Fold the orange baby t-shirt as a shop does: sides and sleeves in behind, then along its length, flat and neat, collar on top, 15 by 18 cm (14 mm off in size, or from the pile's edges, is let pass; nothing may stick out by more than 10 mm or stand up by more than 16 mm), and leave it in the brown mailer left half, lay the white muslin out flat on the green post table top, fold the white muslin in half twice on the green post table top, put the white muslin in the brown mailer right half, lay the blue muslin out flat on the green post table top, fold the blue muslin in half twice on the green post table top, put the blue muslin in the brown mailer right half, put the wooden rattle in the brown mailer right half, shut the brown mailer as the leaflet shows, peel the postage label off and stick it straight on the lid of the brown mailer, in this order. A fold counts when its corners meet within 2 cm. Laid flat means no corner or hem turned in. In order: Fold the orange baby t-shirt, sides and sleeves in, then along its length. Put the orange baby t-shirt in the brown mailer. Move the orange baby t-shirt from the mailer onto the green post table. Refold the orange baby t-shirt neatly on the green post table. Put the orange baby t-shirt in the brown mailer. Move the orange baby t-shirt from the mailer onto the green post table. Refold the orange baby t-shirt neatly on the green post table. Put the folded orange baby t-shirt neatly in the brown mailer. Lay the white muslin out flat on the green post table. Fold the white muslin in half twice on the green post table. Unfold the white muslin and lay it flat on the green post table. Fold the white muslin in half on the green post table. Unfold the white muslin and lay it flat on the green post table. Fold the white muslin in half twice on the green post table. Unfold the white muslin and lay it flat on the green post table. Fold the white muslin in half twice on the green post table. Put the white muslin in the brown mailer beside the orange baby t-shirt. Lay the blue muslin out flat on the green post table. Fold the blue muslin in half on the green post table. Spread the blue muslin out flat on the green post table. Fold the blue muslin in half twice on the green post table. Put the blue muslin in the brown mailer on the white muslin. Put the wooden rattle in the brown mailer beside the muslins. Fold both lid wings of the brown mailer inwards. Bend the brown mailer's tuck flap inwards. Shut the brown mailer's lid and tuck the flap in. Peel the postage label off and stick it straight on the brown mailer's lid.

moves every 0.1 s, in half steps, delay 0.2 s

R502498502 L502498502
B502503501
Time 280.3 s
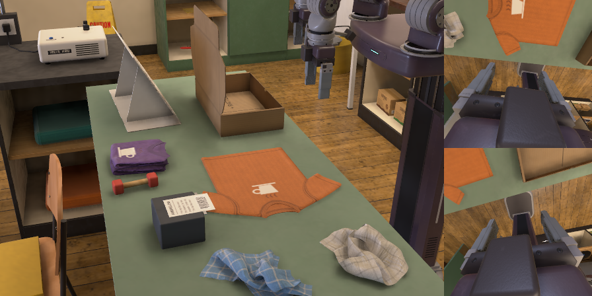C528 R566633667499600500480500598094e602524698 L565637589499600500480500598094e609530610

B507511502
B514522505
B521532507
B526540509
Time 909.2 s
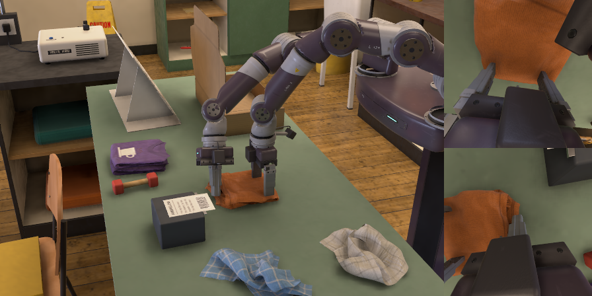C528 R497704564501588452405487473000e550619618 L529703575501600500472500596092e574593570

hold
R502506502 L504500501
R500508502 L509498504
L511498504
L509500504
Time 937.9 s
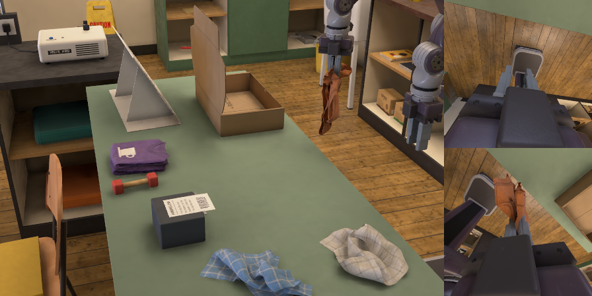C528 R588649642500600501409500542008e643552657 L626663558501600500473501596029e670553569

R522496498500528500500 L505498503
R522496498500528500500 L505498505
R520496498500528500500 L505498505
R520496498500528500500 L507496503
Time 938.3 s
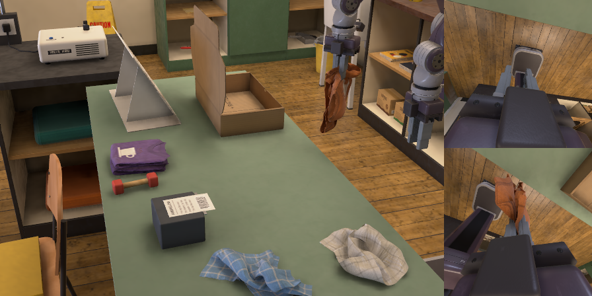C528 R593648642500600501420500560008e646550657 L627662559501600500473501596029e671553569

R520496498500528500500 L507496503
R520496496500528500500 L505498505
R520496496500530500500 L505498505
R520496496500530500500 L505498503
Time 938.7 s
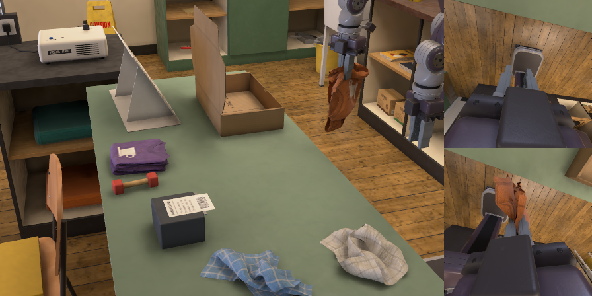C528 R597648641500600501435500576008e649548658 L628662559501600500473501596029e671553569

R522496498500528498500 L505498503
R522496498500528500500 L505498505
R520496496500528500500 L505498505
R518498497500526500500 L505496503
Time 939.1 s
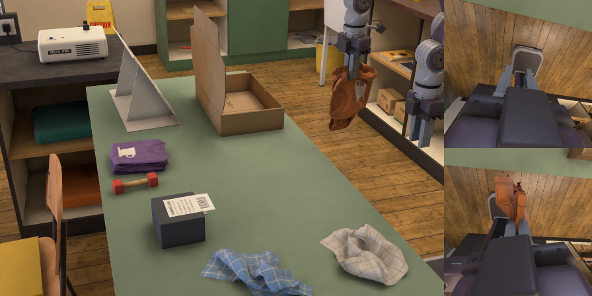C528 R601647640500600500453500588008e652547658 L628662560501600500473501596029e672552570

R516498499500524500500 L505496503
R514496499500518500500 L505498503
R510496500500514500500
R506498501
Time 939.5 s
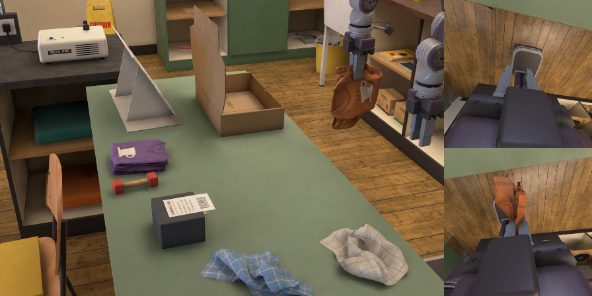C528 R604647640500600500469500595008e654546658 L629662561501600500473501596029e672552570

L502498502
R502498500
hold
R502498500500502500500
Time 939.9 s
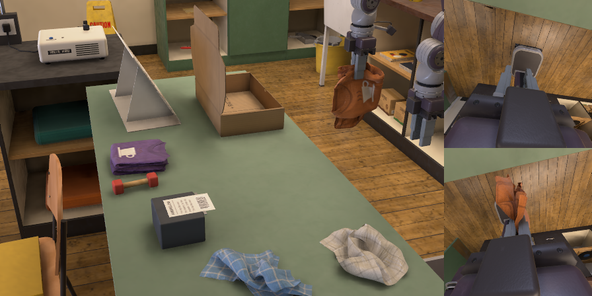C528 R604647640500600500472500596008e655546658 L629662561501600500473501596029e672552570

hold
L504500499
hold
hold
L502498500
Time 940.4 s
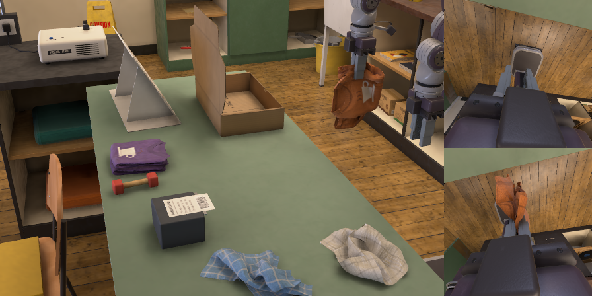C528 R604647639501600500473500596008e655546658 L629662561501600500473501596029e673552570

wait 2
R504488499
R504480499
R506478499
R506478499
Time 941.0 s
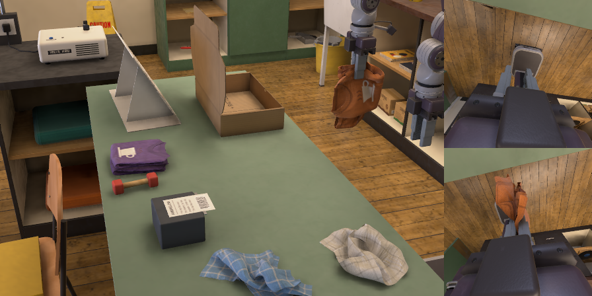C528 R605646639500600500473500596008e656545658 L629662561501600500473501596029e673552570

R506478497
R504478497
R504478499
R506480499
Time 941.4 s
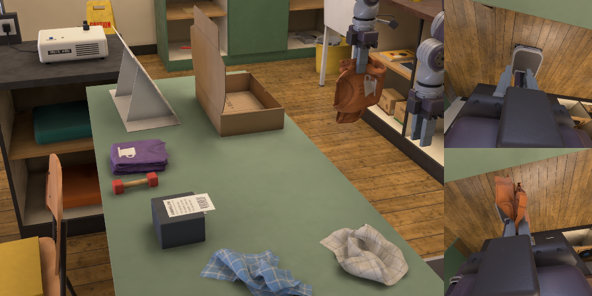C528 R605641639500600500473500596008e659544659 L629662561501600500473501596029e672552570

R504488499
hold
R502498502
hold
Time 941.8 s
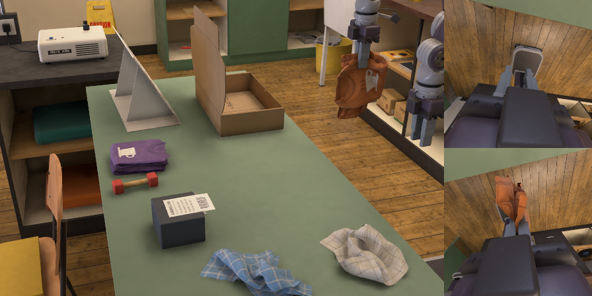C528 R606638638500600500473500596008e660544659 L630662561501600500473501596029e672552570

hold
hold
R504498499
hold
hold
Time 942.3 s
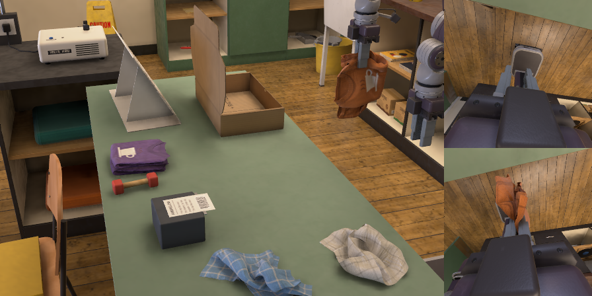C528 R606638638500600500473500596008e660543659 L629662561501600500473501596029e673552570

hold
hold
B501498500
B504492500
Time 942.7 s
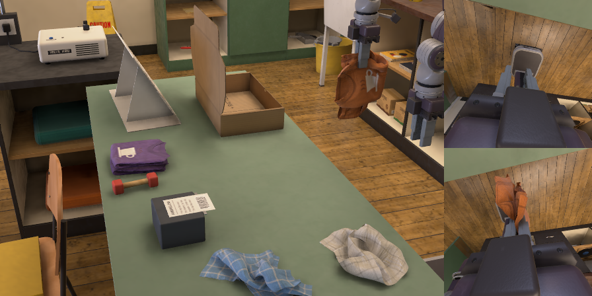C528 R606638638501600500473500596008e660543659 L629662561501600500473501596029e672552570

B509485500
B514478500
B517471500
B521464500
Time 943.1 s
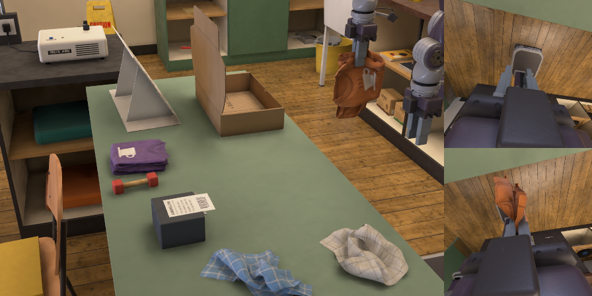C528 R602637643500600501473499596008e655543664 L625662565501600500473500596029e667552575

B525458500
B528453500
B530449500
R500500502 B532446500
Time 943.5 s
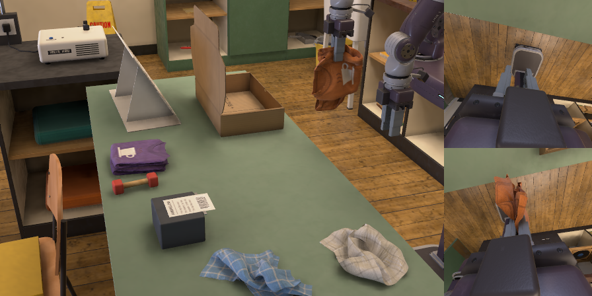C528 R586638658500600501473500596008e640543679 L610662580501600500473500596029e652552590

B533443500
B534441500
B535441500
B535442500
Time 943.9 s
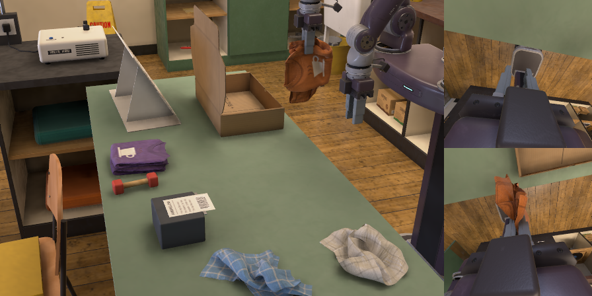C528 R565638678500600501473500596008e619543700 L589662601501600500473501596029e632552610

B534443500
B532445500
B530448500
B528453499
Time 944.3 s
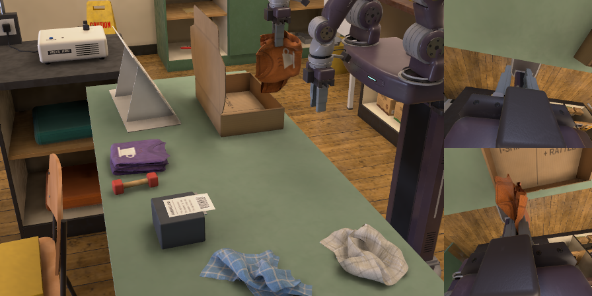C528 R544638699501600500473500596008e598543720 L567662622501600500473501596029e611552631

B525458499
B522463500
B518469501
B514476500
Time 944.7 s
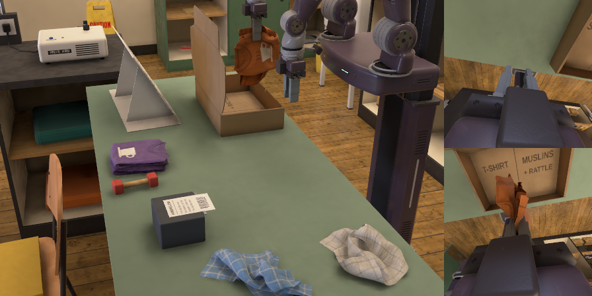C528 R528638715501600500473500596008e582543736 L551662638501600499473501596029e595552647

B510484500
B505491500
hold
hold
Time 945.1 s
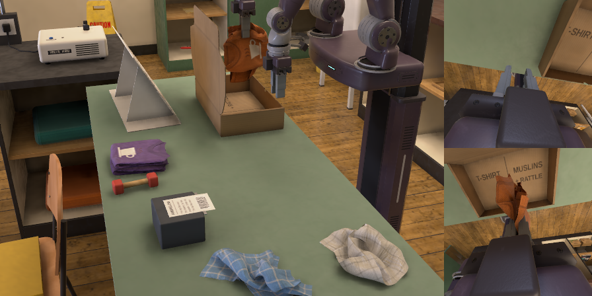C528 R521638722501600500473500596008e576543742 L545662644501600499473501596029e588552653

hold
hold
hold
hold
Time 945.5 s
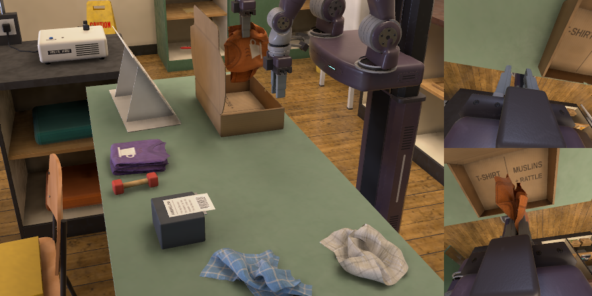C528 R522638721500600501473500596008e576543742 L545662643501600500473501596029e588552653

hold
hold
hold
hold
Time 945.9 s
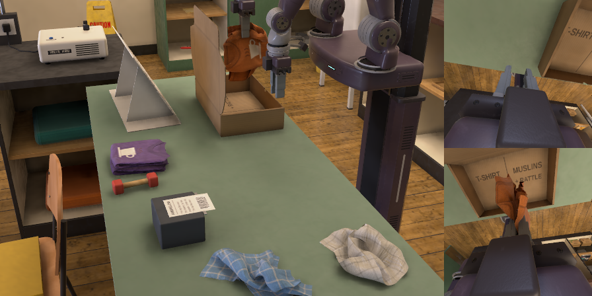C528 R522638721500600500473500596008e576543742 L545662644501600500473501596029e588552653

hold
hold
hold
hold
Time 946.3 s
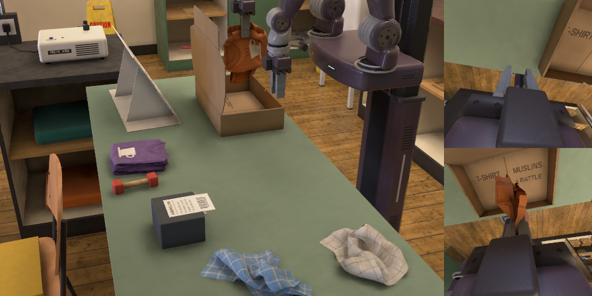C528 R522638721501600500473500596008e576543742 L545662644501600500473501596029e588552653

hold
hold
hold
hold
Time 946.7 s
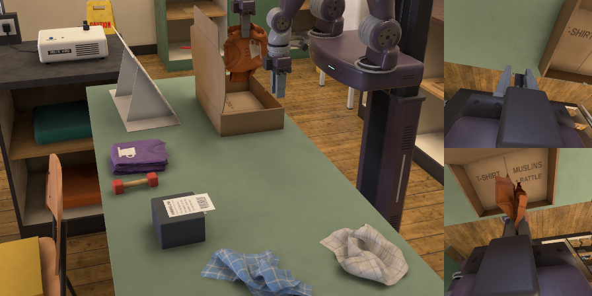C528 R522638721500600500473500596008e576543742 L545662644501600500473501596029e588552653

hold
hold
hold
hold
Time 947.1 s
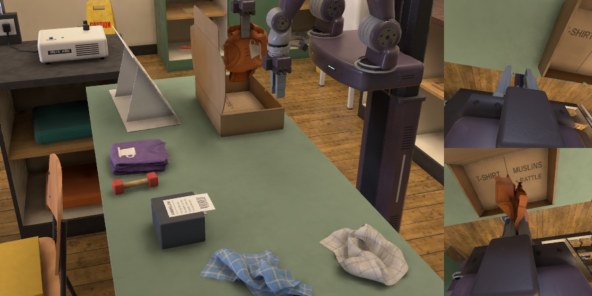C528 R522638721500600500473500596008e576543742 L545662644501600500473501596029e588552653

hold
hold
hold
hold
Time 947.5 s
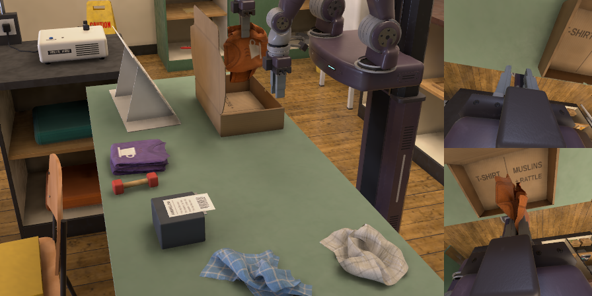C528 R522638721501600500473500596008e576543742 L545662644501600500473501596029e588552653

R500500490
R498502478
R494502469
R493502461
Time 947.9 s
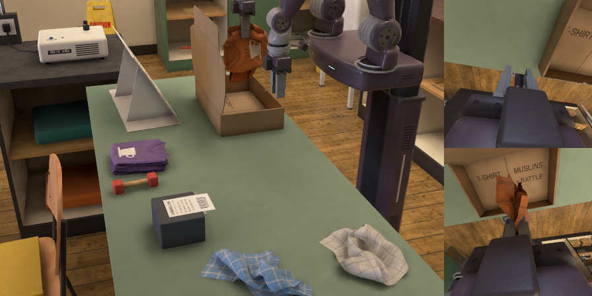C528 R521638719501600501473499596008e575544741 L545662644501600500473501596029e588552653

R493506454
R493506452
R495508452
R499510453
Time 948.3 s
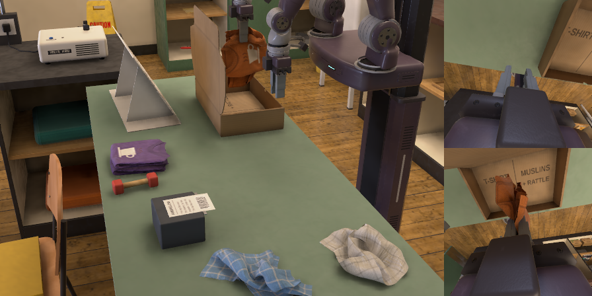C528 R519640709501600501473499596008e571546736 L545662644501600500473501596029e588552653

R506516454
R508522454
R508530456
R507534460
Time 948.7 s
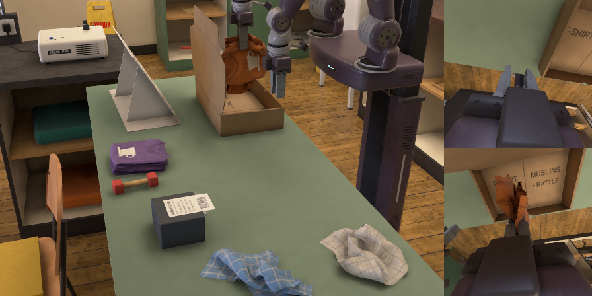C528 R519644698501600501473499596008e568549730 L545662644501600500473501596029e588552653

R506538468
R508538476
R507538482
R506538489
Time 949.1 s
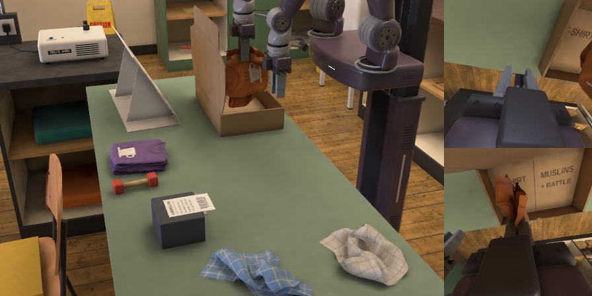C528 R521652691501600501473499596008e564553724 L545662643501600500473501596029e588552653

R506532491
R505522495
R504510499
R502502502
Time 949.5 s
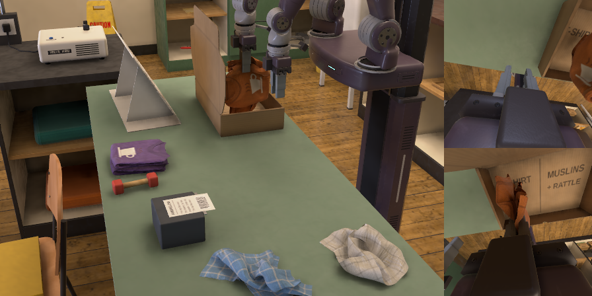C528 R521660688501600500473500596008e562557721 L545662643501600500473501596029e588552653

hold
hold
hold
hold
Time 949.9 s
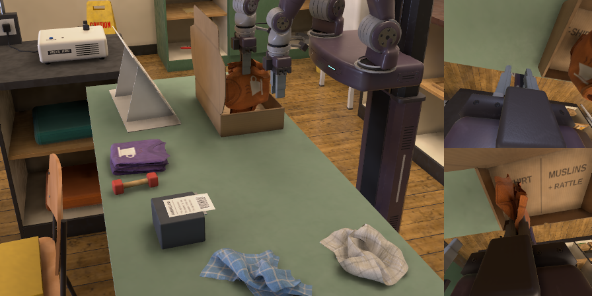C528 R521660688501600500473500596008e561557721 L545662644501600500473501596029e588552653

R500498502
hold
hold
hold
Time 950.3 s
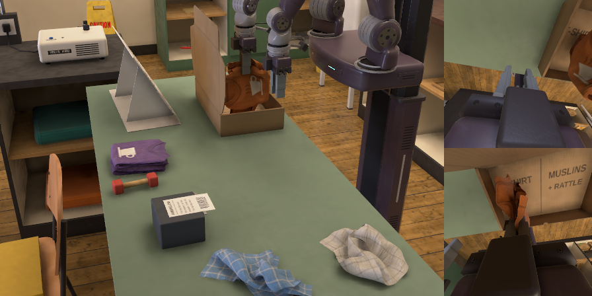C528 R521660688501600500473500596008e561557721 L545662643501600500473501596029e588552653

hold
hold
R502502498498502500500
R501508494496502499500
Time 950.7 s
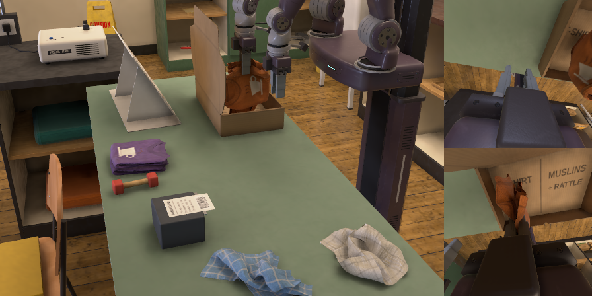C528 R521660688501600500473500596008e561557721 L545662643501600500473501596029e588552653

R500514492491500498500
R500516490489500498500
R506518487487502498500
R509516482487502496500
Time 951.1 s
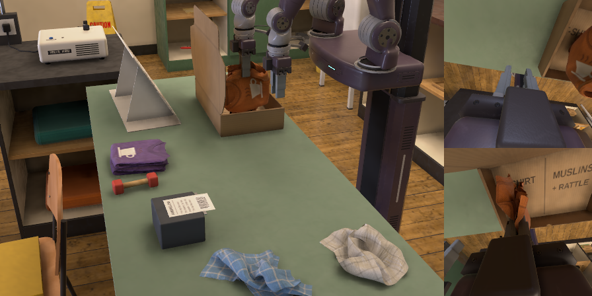C528 R521663686502600495473505596008e560558720 L545662643501600500473501596029e588552653

R508514480485500497500
R508514480485500497500
R508516480485500495500
R506516480485500495500
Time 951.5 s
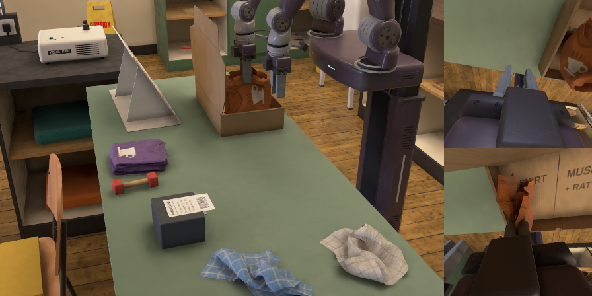C528 R523667682504599485473515595008e558560720 L545662643501600500473501596029e588552653

R507516482485502497500
R507516484485502497500
R506516487485500497500
R504514489487500496500
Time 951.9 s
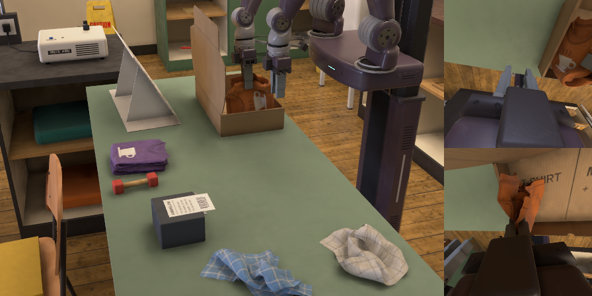C528 R524671677508597475474526593008e556563719 L545662643501600500473501596029e588552653

R504510491489500498500
R505506493492500500500
hold
hold
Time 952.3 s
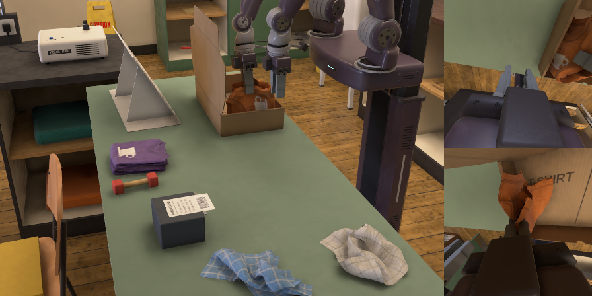C528 R524674675509594468474533591008e554566719 L545662643501600500473501596029e588552653

hold
hold
hold
hold
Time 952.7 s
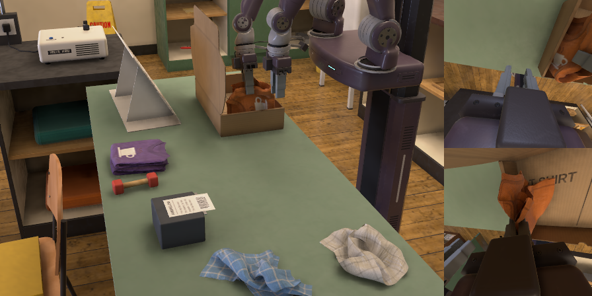C528 R524674675509594468474534591008e554566719 L545662643501600500473501596029e588552653

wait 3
R499500506495500497500
R498502511491500498500
R497502515489500496500
R496502521487500496500
R494504523485502497500
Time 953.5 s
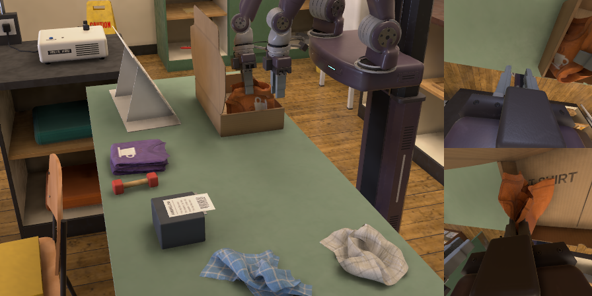C528 R524675677511592463475538589008e552566721 L545662643501600500473501596029e588552653

R495506525483502495500
R493506528483500495500
R493508528485500495500
R493510528485500495500
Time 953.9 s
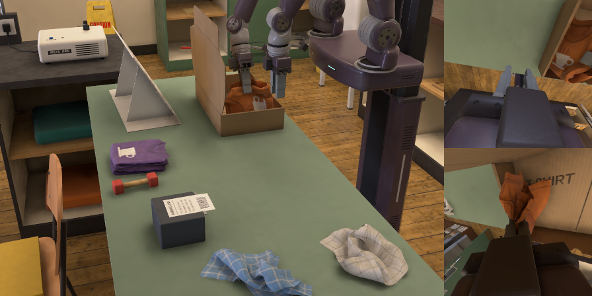C528 R522676682514587452477550584008e549569727 L545662644501600500473501596029e588552653

R495510527485500497500
R495510525485500497500
R495512525485502497500
R495516525487502496500
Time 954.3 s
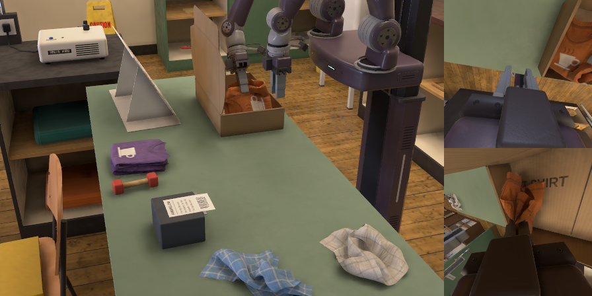C528 R520679688517581443478559578008e544573733 L545662644501600500473501596029e588552653

R494518523489500496500
R496520523489500496500
R496520523489500498500
R498522521489500498500
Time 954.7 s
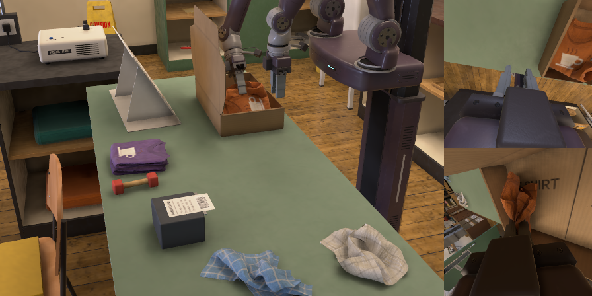C528 R519683694519575436480567572008e539579738 L545662644501600500473501596029e588552653

R497524517489500498500
R499524514491502498500
R498526513493502497500
R498528513494500499500
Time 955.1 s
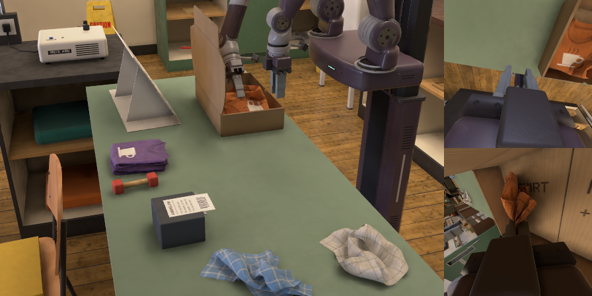C528 R518689698520569431482572567008e535586743 L545662644501600500473501596029e588552653

R500528510494500499500
R500526510
R500524508496500499500
R499518506
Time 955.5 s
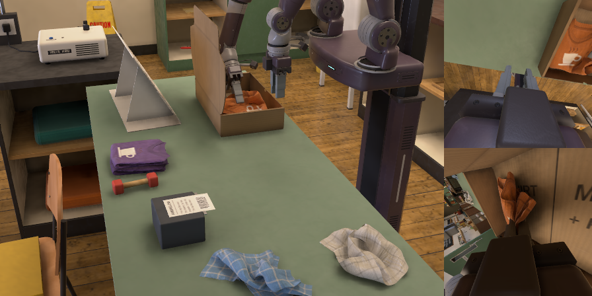C528 R517696700521566428483575564008e532594745 L545662644501600500473501596029e588552653

R499512506496502501500
R503506504
hold
hold
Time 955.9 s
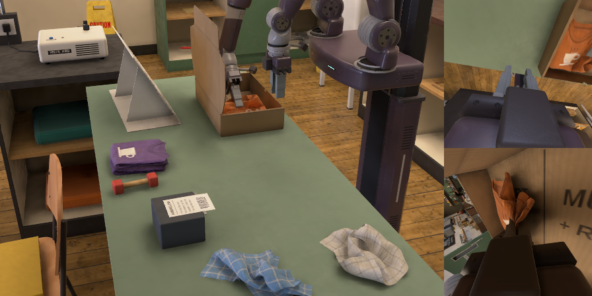C528 R517699701521564426483576562008e530598747 L545662644501600500473501596029e588552653

hold
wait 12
R502504500
R502508502
R500508502
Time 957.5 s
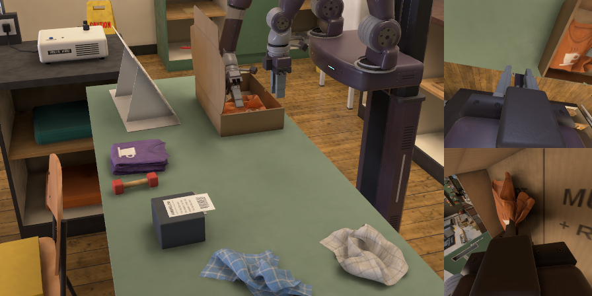C528 R517699701521565427483576562008e530598747 L545662644501600500473501596029e588552653

R502506502500500500510
R504500499500500500508
R503494495500500500518
R503490493
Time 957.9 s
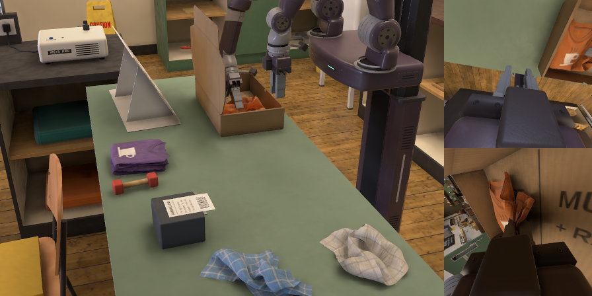C528 R517701701521565427483576562016e530599747 L545662644501600500473501596029e588552653

R504488491500500500512
R504486491
R503488493502500502500
R500492502504500501500
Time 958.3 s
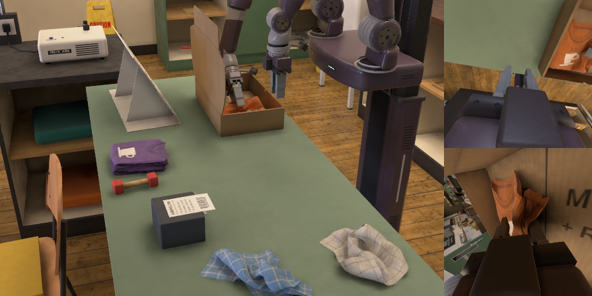C528 R517699700521565427483576563042e531597745 L545662644501600500473501596029e588552653

R498496513
R494498523504500501500
R493500530
R493500536504500501500
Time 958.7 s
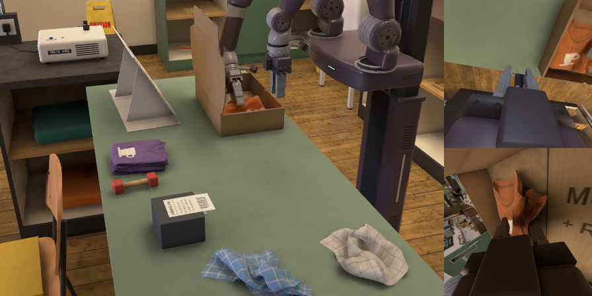C528 R517698702520567429482574565042e531595746 L545662644501600500473501596029e588552653

R491500540507498503500
R489498541509498502500
R491498536509500502500
R495492527509500502500
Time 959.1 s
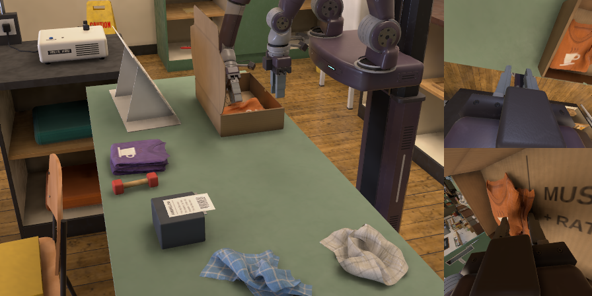C528 R514698711520570432481571568042e531594751 L545662644501600500473501596029e588552653

R497484519511500504500
R500470512513500504500
R501460508515500503500
R503462504519498505500
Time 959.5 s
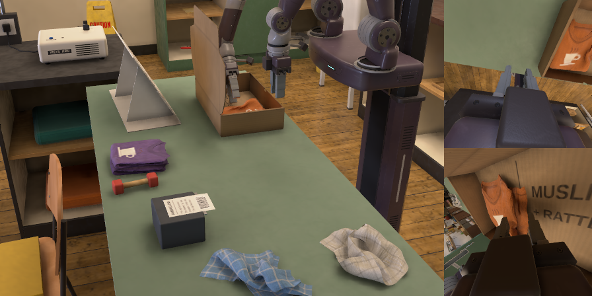C528 R513695716517576437480565573042e533588752 L545662644501600500473501596029e588552653

R504466499523498506500
R505468495523500506500
R508470490523500506500
R510472486523498506500
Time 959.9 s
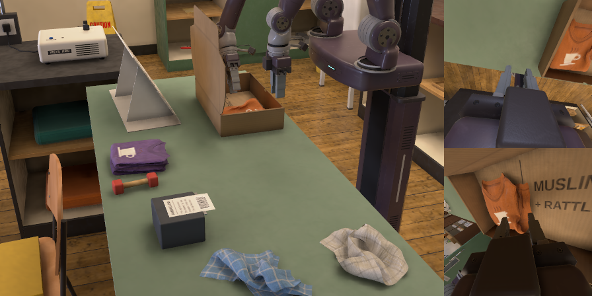C528 R514687716514586451477551583042e539577747 L545662644501600500473501596029e588552653

R507472484523498506500
R508474486522500506500
R506476489520500506503
R507482493515500505500
